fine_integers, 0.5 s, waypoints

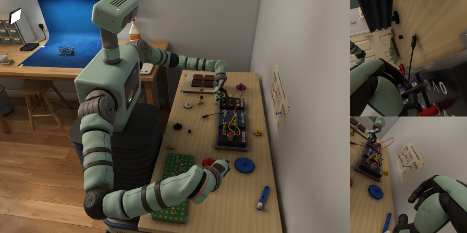R 482 -360 251, 15 26 -95, 48 82 30, 14, tips 14 21 90, 14 58 91, 5 37 63. L 493 277 74, 61 -51 -61, 66 75 4, 2, tips 16 -28 90, 15 -47 92, 5 -38 53. Base. Camera 460 -849 907, -17 75 -64, 98 17 -6
48218,-35996,25082,7906,29240,4454,1416,1438,2079,9019,1410,5830,9145,475,3680,6303,49346,27737,7404,8233,20956,-3479,200,1586,-2774,9039,1542,-4702,9183,528,-3767,5295,0,0,0

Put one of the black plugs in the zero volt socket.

48240,-35978,25086,7906,29241,4448,1405,1418,2014,9017,1403,5813,9141,470,3674,6337,49239,27948,7265,8224,20965,-3486,17,1659,-3911,8532,1743,-3701,8582,526,-3748,5311,1,2,0
